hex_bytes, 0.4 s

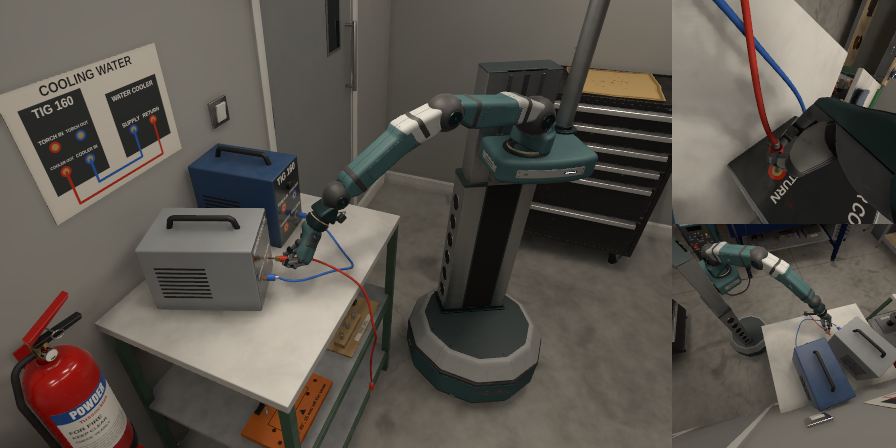R -161 796 928, -73 60 32, -5 43 -90, 4, tips 15 34 124, 16 60 125, 7 45 63. Base. Camera 1725, -2 59 81, 100 3 0

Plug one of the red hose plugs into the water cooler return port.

7CD7FC83E800800800FFF800800800800800800800800800800800800
